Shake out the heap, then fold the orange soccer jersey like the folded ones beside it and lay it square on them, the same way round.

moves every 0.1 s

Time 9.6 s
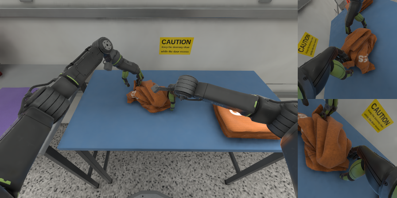C547 R528623360500600500501500600067t515506625i521588625m504588625r488589622l472591609e596575299 L481611380500600500401500483034t515478625i521429626m504429625r488428622l473426609e429572310 E500547

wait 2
R500500499t500505500i500495500m500495500r500495500l500495501 L500500499t500494500i500505500m500505500r500505500l500505500
R500501499l500493501 L500501499
Ri500495500m500495500r500495500 Lt500494500i500506500m500505500r500505500l500505500
Rt500504500i500495500m500495500r500495500l500496500 Lt500495500i500506500m500505500r500505500l500505500
Rt500504500i500495500m500495500r500495500l500497500 Lt500496500i500506500m500505500r500505500l500505500
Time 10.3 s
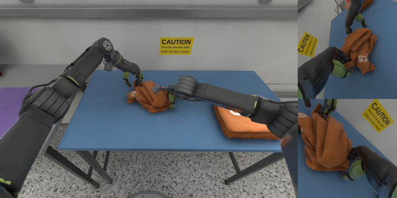C547 R528624360500600500501500600057t515511625i521582625m504583625r488583622l472583610e596575299 L481611380500600500401500483021t515471625i521435626m504435625r488434622l472432609e429572310 E500547

Ri500495500m500495500r500495500l500497500 Lt500496500i500506500m500505500r500505500l500505500
Rt500504500i500495500m500495500r500495500l500497500 Lt500495500i500506500m500505500r500505500l500505500
Rt500504500i500495500m500495500r500495500l500497500 Lt500495500i500506500m500505500r500505500l500505500
Rt500504500i500495500m500495500r500495500l500497500 Lt500495500i500506500m500505500r500505500l500505500
Rt500504500i500495500m500495500r500495500l500497500 Lt500495500i500506500m500505500r500505500l500505500
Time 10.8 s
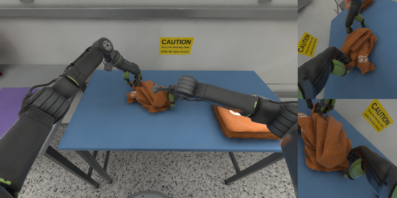C547 R528624360500600500501500600043t515516625i521575625m504574625r488575622l472578610e596575299 L481611380500600500401500483006t515464625i521444626m504443626r488442622l472440609e429572310 E500547

Rt500505500i500495500m500495500r500495500l500497500 Lt500495500i500507500m500505500r500505500l500505500
Ri500495500m500495500r500495500l500497500 Lt500495500i500507499m500506500r500505500l500505500
Rt500505500i500495500m500495500r500495500l500497500 Lt500493500i500506498m500506500r500506500l500505500
Rt500505500i500495500m500495500r500495500l500497500 Lt500492499m500506499r500506500l500505500
Rt500505500i500495500m500495500r500495500l500496500 Lt501487495i499508497m500503498l500505500
